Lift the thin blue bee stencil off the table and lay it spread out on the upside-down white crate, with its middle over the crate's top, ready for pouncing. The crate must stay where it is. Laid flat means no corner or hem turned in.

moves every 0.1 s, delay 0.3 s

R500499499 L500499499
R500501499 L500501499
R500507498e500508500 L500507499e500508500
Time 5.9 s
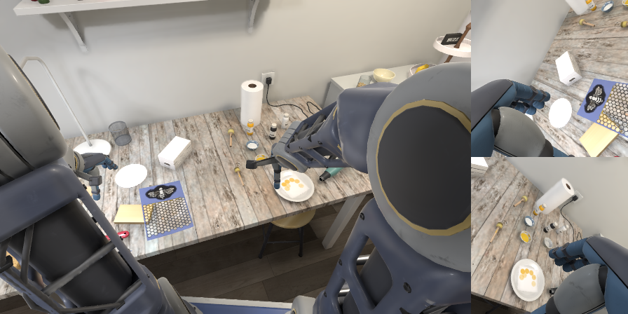C546 R527623358500600500507500600081t513490603i518589604m503590605r489590602e533522271 L415625351500600500494500400081t513510603i518411604m503411605r489410602e453524283

R500514498e500516498 L500514498e501516499
R500521499e500521500 L500520498e500521500
R500525499e501521505 L501524499e498522502
R500525499e501521504 L501525499e497521503
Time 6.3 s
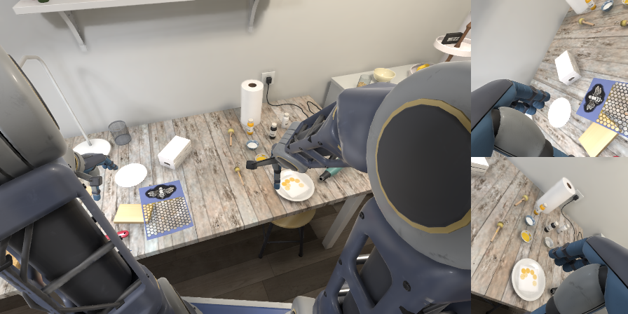C546 R527626357500600499507501600081t513490603i518589604m503590605r489590602e533524271 L414628351500600500494500400081t513510603i518411604m503411605r489410602e452527283

R500521499e500521501 L500521499e499521501
R500520499e500521500 L500520499e500521500
R500520499e500521500 L500519499e500521499
R500520499e500521500 L500519498e500521500
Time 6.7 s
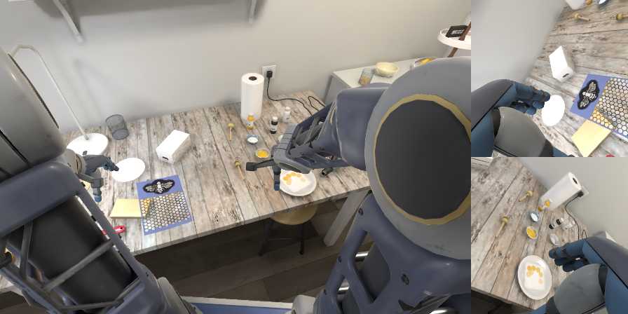C546 R522626360500600499505501600081t513490603i518589604m503590605r489590602e530523275 L410628352500600500495500400081t513510603i518411604m503411605r489410602e447526285

R500519498e500521499 L500519498e501520500
R500520498e500520500 L500520499e500520500
R501519499e500520500 L500519499e500520500
R500515499e499520497 L500515499e502519498
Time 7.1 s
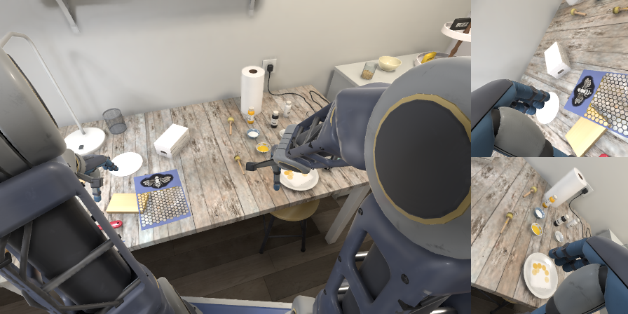C547 R526630356500600500505500600081t513490603i518589604m503590605r489590602e534527272 L414632348500600500495500400081t513510603i518411604m503411605r489410602e452529281

R500508499e499515494 L500508499e504515496
hold
hold
hold
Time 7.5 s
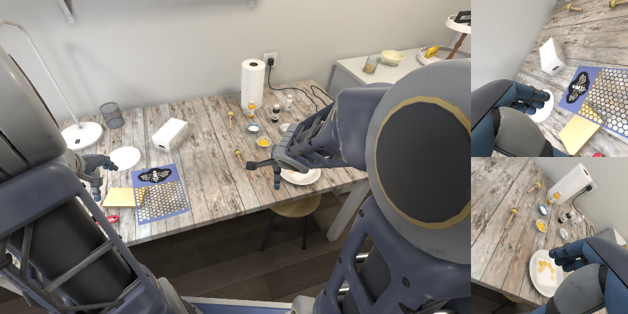C546 R529626357500600500505500600081t513490603i518589604m503590605r489590602e537524271 L417627349500600500495500400081t513510603i518411604m503411605r489410602e456527281

hold
hold
L502502503500504500500
L504506509501509500500
L507512517501513500500
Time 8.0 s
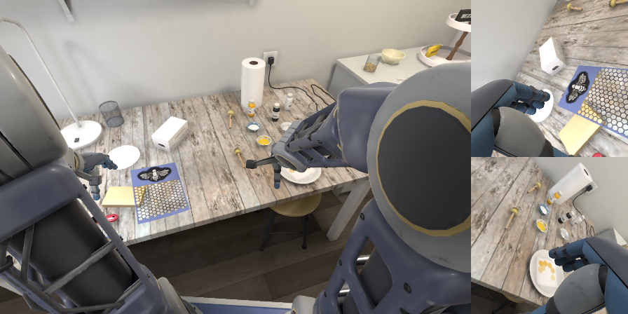C546 R525624357500600500506500600081t513490603i518589604m503590605r489590602e533523271 L413625349500600500495500400081t513510603i518411604m503411605r489410602e452525281

L509516523500517500500
L510520527500519500500
L510522528500519500500
L510523528500518500500
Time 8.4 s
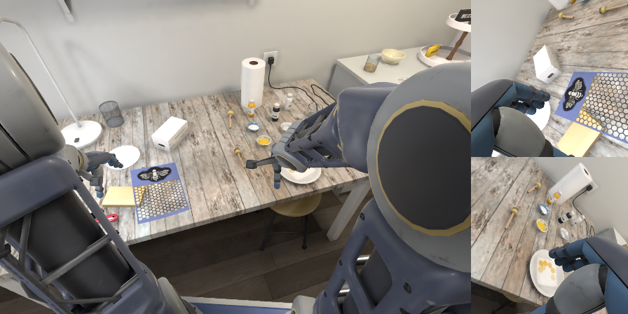C546 R525624357500600500506500600081t513490603i518589604m503590605r489590602e533523271 L415629355500600500480500402081t513510603i518411604m503411605r489410602e446528289

L510524527500518500500
L510525526501519500500
L510526525501519500500
L509527524500518500500
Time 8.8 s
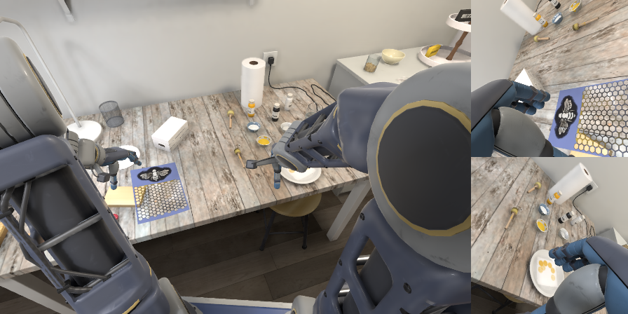C546 R525624357500600500506500600081t513490603i518589604m503590605r489590602e533523270 L420639368500600500453500412081t513510603i518411604m503411605r489410602e437536303

L508529523500518500500
L507531520501519500500
L506532516501519500500
L505530511500518500500
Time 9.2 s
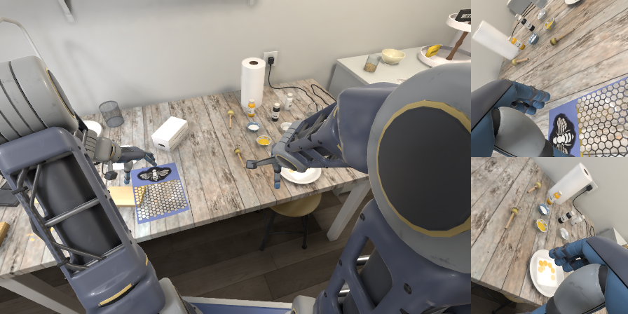C546 R525624357500600500506500600081t513490603i518589604m503590605r489590602e533523270 L424651379500600500430500429081t513510603i518411604m503411605r489410602e430547317

L503527507500518500500
L501519503500515500500
L500511501500510500500
L500504500501505500500
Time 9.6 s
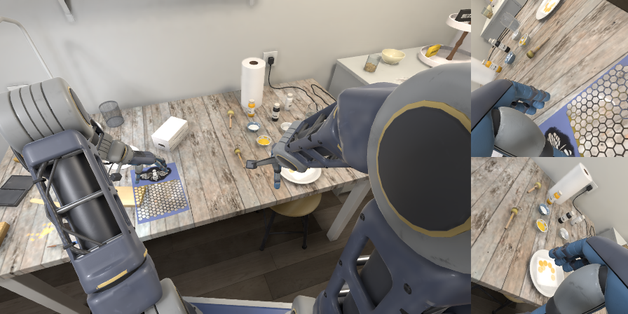C546 R525624357500600500506500600081t513490603i518589604m503590605r489590602e533523270 L426665385501600500413500451081t513510603i518411604m503411605r489410602e426561327

L501501499
hold
L500499499
hold
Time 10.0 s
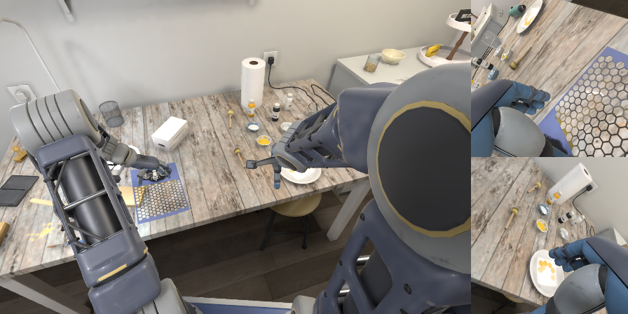C546 R525624357500600500506500600081t513490603i518589604m503590605r489590602e533523270 L426670386501600500407501463081t513510603i518411604m503411605r489410602e425564329

hold
L500498498
hold
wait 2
L503512500498500505500
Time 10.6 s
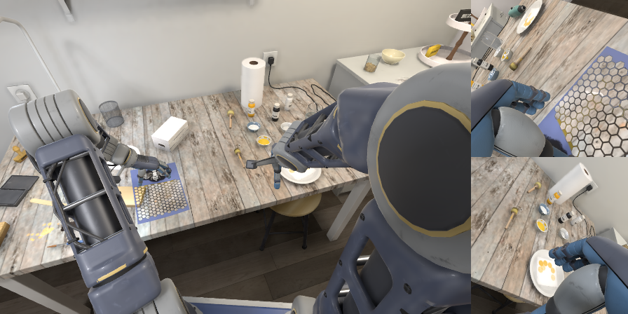C546 R525624357500600500506500600081t513490603i518589604m503590605r489590602e533523270 L426670386501600500407501463081t513510603i518411604m503411605r489410602e425564329

L505524501496500510500
L506524502495500512500
L505518502496500512500
L503515501497500507500
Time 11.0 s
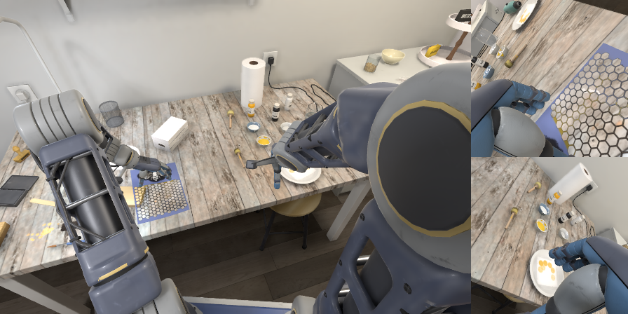C546 R525624357500600500506500600081t513490603i518589604m503590605r489590602e533523270 L427675386494600497407493463081t513510603i518411604m503411605r489410602e427566332

L502512500
L503506501
L507503501
L512503503500500501500
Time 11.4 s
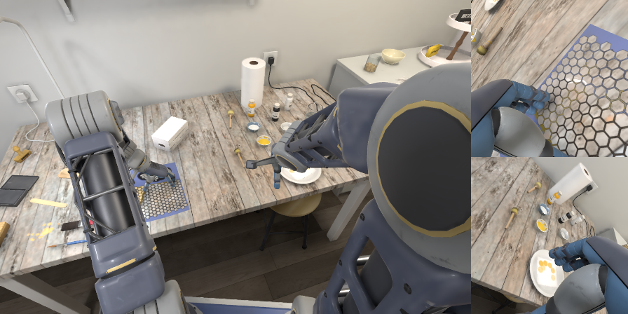C546 R525624357500600500506500600081t513490603i518589604m503590605r489590602e533523270 L428682387483598493409482464081t513510603i518411604m504411605r489410602e432569337

L515503504m499495500
L516503505m500493500e514502507
L517503505500500500500m500492500
L516505504501500496500m500491500
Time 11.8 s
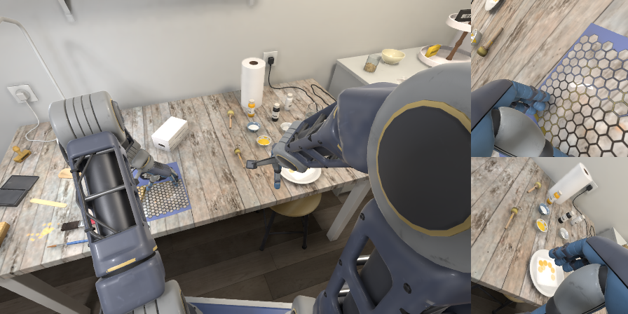C546 R525624357500600500506500600081t513490603i518589604m503590605r489590602e533523271 L432682389483598494409482463081t513510603i518411604m503415605r489410602e433569338

L513507503502500491500
L510508502503500489500m500492500
L508508501504501490500
R500499499 L504506499503500494500
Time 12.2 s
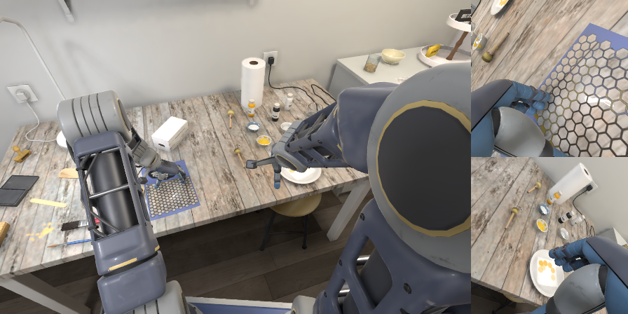C546 R525624357500600500506500600081t513490603i518589604m503590605r489590602e533523270 L438683392491599496408490463081t513510603i518411604m503411605r489410602e433570338

Lm500500501
L501502499m500502501
Lm500503500
Lt500495501i500505501m500510500r500506500
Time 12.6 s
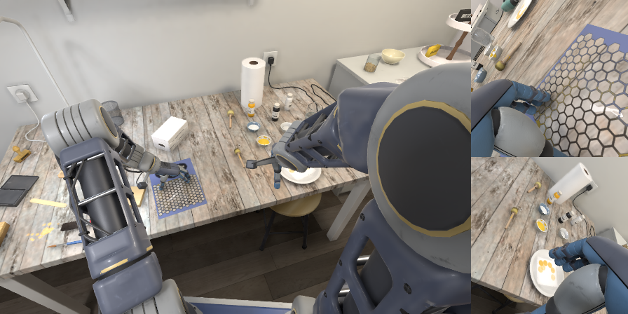C546 R525624357500600500506500600081t513490603i518589604m503590605r489590602e533523270 L441684392501600501407501463081t512511603i518411604m503405605r489410602e427574337

Lt500488501i500512501m500517500r500512500
L500501498i500513501r500512500
Lt500483501i500513500m500515501r500512500
Lt500485501i500512500m500514501r500512500
Lt500485501i500512500m500513501r500512500
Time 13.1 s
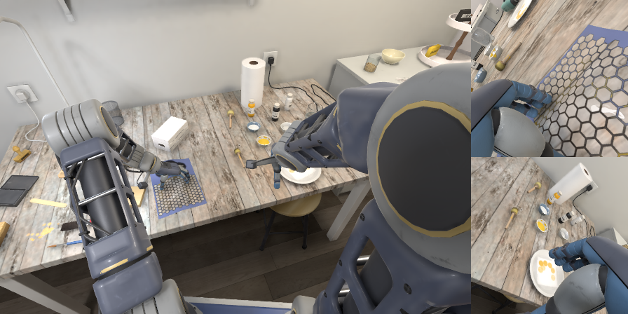C546 R525624357500600500506500600081t513490603i518589604m503590605r489590602e533523270 L441684392501600501407501463074t512505604i518420605m503415604r489420602e427574337

L500502499t501486500i500513500m501513500r500512500
L500502499t501488500i500512500m501512500r500511500
Lt501489500i500507500m501512500r500505500
L500502498t501489500i499505500m500505500r500504500
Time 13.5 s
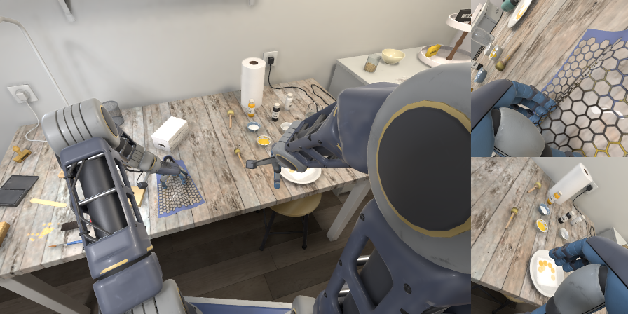C546 R525624357500600500506500600081t513490603i518589604m503590605r489590602e533523270 L441684392500600501407500463050t512494605i518432605m503429605r490434602e428573337

Lt501490500i499505500m500505500
Lt501498500i499503500m500501500r500505500
L500502499t501492499i500507499m500504500r500505500
Lt501486497i500510498m500506499r500506500
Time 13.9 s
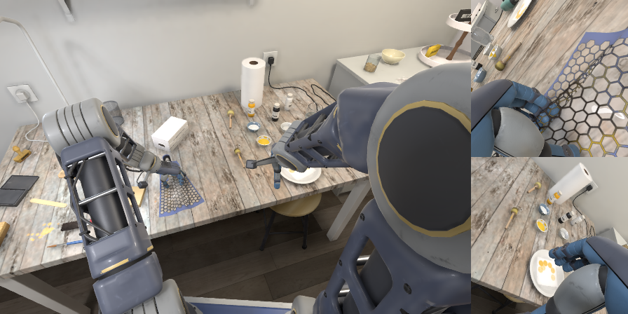C546 R525624357500600500506500600081t513490603i518589604m503590605r489590602e533523270 L441684392500600500407500463035t512486605i518439606m503438605r490441602e428573337

Lt501485497i500510498r500504500
Lt501486497i500509498m500505499r500504500
Li500507498m500503499r500503500
L500500498t501497500i500505499m500502500r500503500
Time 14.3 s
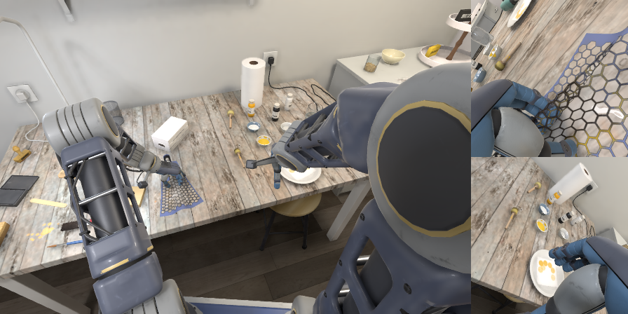C546 R525624357500600500506500600081t513490603i518589604m503590605r489590602e533523270 L441684392500600500407500463020t512477603i518446605m503444604r490446602e428573337

Lt500501501i500503500m500501501r500503500
L500499499t500503501i500501501m500500501r500503500
Lt500503501m500500501r500503500
L499499499m500501501r500504500
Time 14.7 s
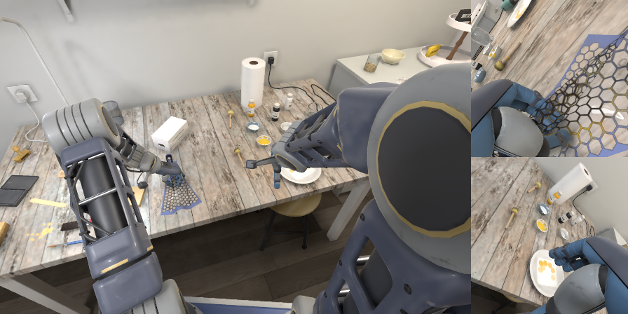C546 R525624357500600500506500600081t513490603i518589604m503590605r489590602e533523270 L441684392500600500407500463011t513472603i518450604m503448604r490450602e428573337

L499498499t500501501
L500495499
L500490499
L500481500r500502499
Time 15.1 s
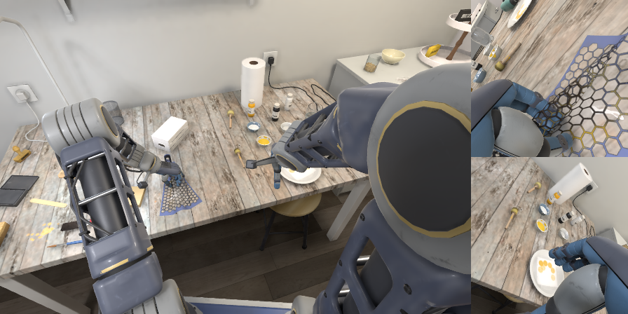C546 R525624357500600500506500600081t513490603i518589604m503590605r489590602e533523270 L441684392500600500407500463014t512476604i518450605m503449605r489452603e428573337

L500473501t500499500i500501500
L500466502500498500500
L499462503500495500500m500501500
L499460505500491500500r500501500
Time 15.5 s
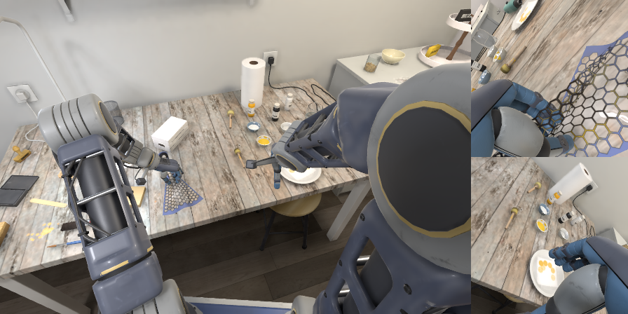C546 R525624357500600500506500600081t513490603i518589604m503590605r489590602e533523270 L441676392500600500407500463015t512477604i518450605m503449605r489454602e429568335

L498461507500488500500i500501500
L498463510500487500500r500501500
L497467512500487500500e514484493
L498475511500490500500r500501500
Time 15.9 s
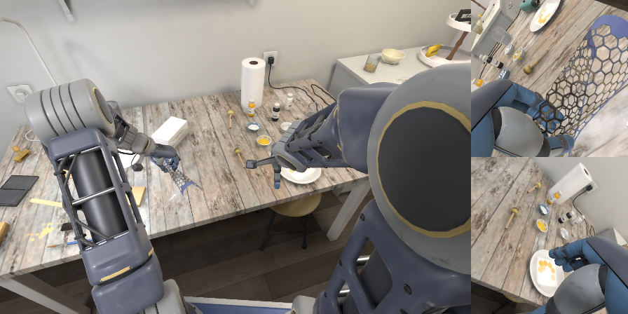C546 R525624357500600500506500600081t513490603i518589604m503590605r489590602e533523270 L440660395500600500413500451014t512477604i518450605m503450605r489455602e434557329

L499485508500493500500i500501500
L499493503500496500500
L499497500
Lm500501500
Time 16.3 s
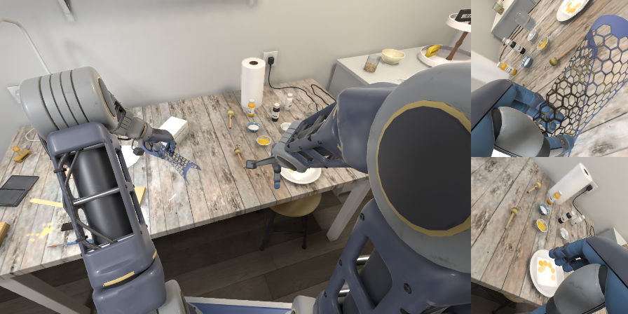C546 R525624357500600500506500600081t513490603i518589604m503590605r489590602e533523270 L439650400500600500421500438014t512477604i518451605m503450605r489455602e438552327

Lr500501500
L500499500
L498498505501497501500t500498500
L496497512502493501500i500501500
L494495525502489502500
L491494537502486502500r500501500
